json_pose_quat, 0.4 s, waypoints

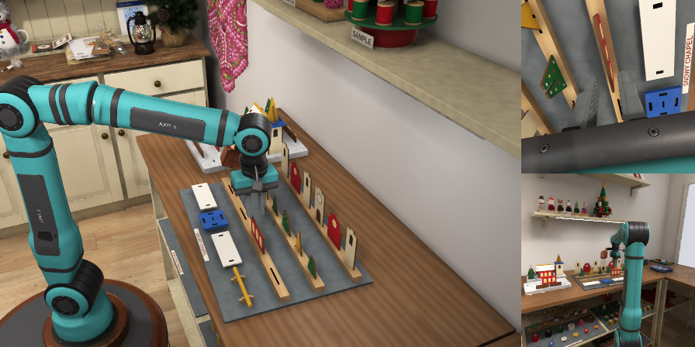R 469 -369 124, 0 1 -100, -94 34 0, 23. Base. Camera -140 -1181 893, 51 66 -54, 78 -62 -2
{"arm": {"position": [0.469, -0.369, 0.124], "rotation": [0.002, -0.575, 0.818, 0.004], "gripper": 0.023}, "base": [0.000, 0.000, 0.000]}

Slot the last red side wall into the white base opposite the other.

{"arm": {"position": [0.464, -0.384, 0.110], "rotation": [-0.002, -0.575, 0.818, 0.002]}}
